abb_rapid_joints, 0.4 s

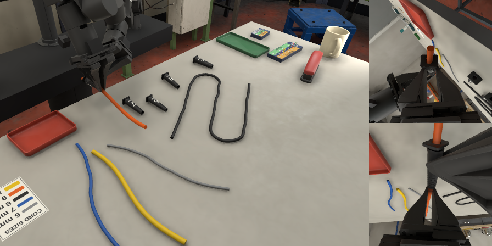R joints 27 7 110 39 101 37, 394 -140 80, 46 2 -89, 19 98 12, 8. L joints 51 22 131 -44 87 59, 341 -124 68, 55 -77 -32, 25 52 -82, 17. Camera 914 -521 497, -43 63 -64, 79 61 6
T_ROB_R: MoveAbsJ [26.7,6.6,109.6,38.5,101.0,36.6], vmax, fine, tool0;
T_ROB_R: g_MoveTo 7.9;
T_ROB_L: MoveAbsJ [51.2,21.5,130.8,-43.8,86.7,58.6], vmax, fine, tool0;
T_ROB_L: g_MoveTo 16.9;

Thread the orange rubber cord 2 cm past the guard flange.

T_ROB_R: MoveAbsJ [26.9,8.4,105.8,43.0,100.7,36.6], vmax, fine, tool0;
T_ROB_R: g_MoveTo 0.0;
T_ROB_L: MoveAbsJ [51.1,21.5,130.5,-44.4,87.2,58.6], vmax, fine, tool0;
T_ROB_L: g_MoveTo 42.9;
